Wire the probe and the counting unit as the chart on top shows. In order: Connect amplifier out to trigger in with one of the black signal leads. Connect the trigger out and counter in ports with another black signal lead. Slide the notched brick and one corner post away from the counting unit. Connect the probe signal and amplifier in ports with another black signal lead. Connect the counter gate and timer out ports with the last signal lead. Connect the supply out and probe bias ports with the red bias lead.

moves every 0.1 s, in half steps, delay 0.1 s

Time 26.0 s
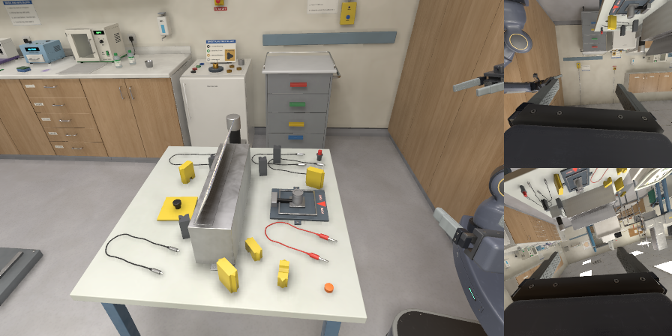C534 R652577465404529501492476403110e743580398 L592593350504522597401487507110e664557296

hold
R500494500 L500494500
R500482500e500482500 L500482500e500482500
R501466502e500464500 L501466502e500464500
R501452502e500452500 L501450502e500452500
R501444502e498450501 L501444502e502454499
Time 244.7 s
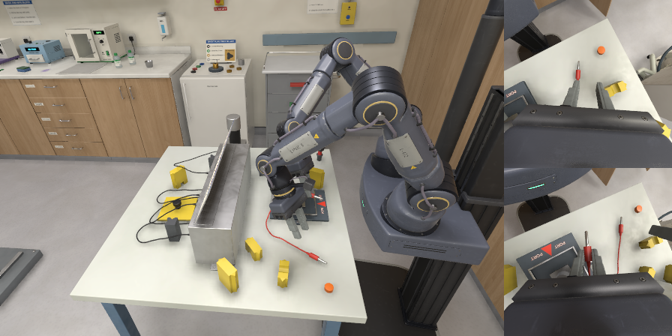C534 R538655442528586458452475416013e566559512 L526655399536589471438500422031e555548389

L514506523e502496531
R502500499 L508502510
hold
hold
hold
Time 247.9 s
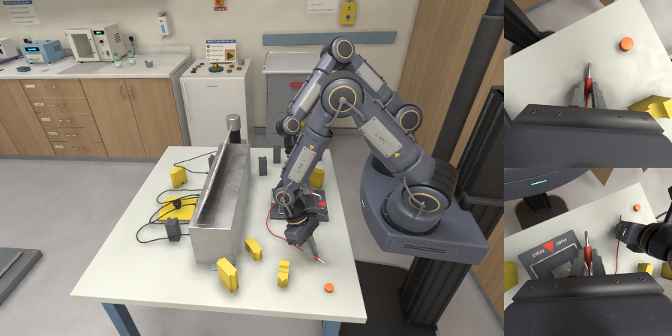C534 R537655443527586456452473417013e567559514 L536683399535589471437500422013e546558417

L504474499e517486513
L502452499e532470506
L501432502
L500416500
R502488499 L502404499
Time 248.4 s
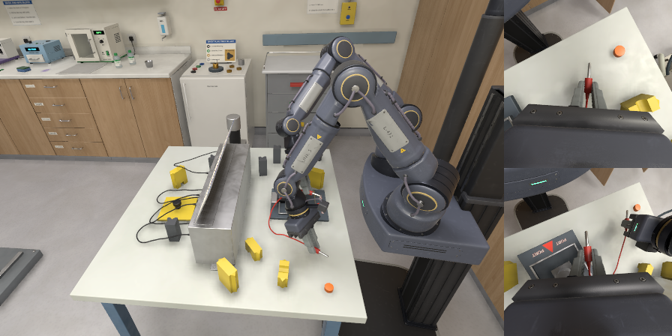C534 R537655443527586456452473417013e567559514 L536670399535589471437500422013e555550417

R502468499 L503394501
R502440499 L503390501
R503412501 L502392499
R501394502 L502394499
R501388502 L502388499
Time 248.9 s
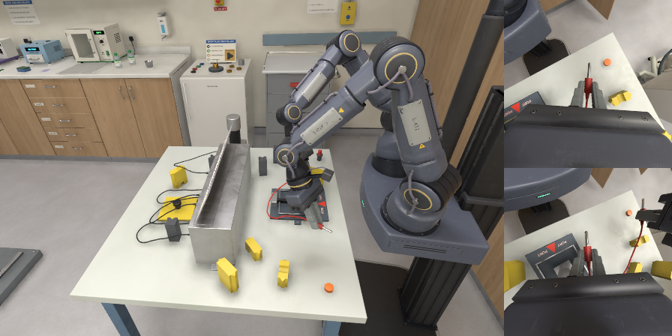C534 R537641443527586456452473417013e571554515 L536646399535589472437500422013e570539409

R503402503499506498500 L503392501500504500500
R505428509501516497500 L503406501499508498500
R506454517501526496500 L501430504497516499500
R508478523502534493500 L499460509497524499500
R507490527501538491500 L500480511500532500500
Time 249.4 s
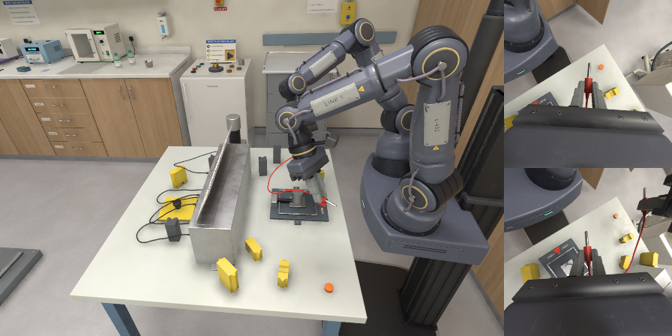C534 R538621446522585453438475426013e584545518 L536622400532589468429500429013e584533399

R507492527501540491500 L500488511500536500500
R507492525501538491500 L501492510500536500500
R507492525501538491500 L500492511500536500500
R507492527504538492500 L500492511500536500500
R509492526504540492500 L500492511501536502500
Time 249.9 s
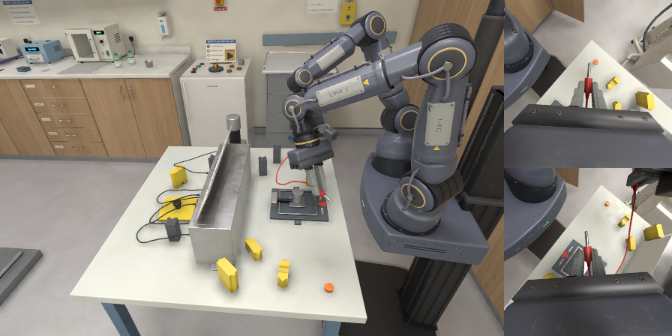C534 R539620453512585448415482451013e594541522 L536620402521589459411500455013e587533397

R509492526502540493500 L500492513501536502500
R507492525501538491500 L500492513500536500500
R506490528501538491500 L498492513500536500500
R506490528501540491500 L498492511500538500500
R509492526504538492500 L500492511500536500500
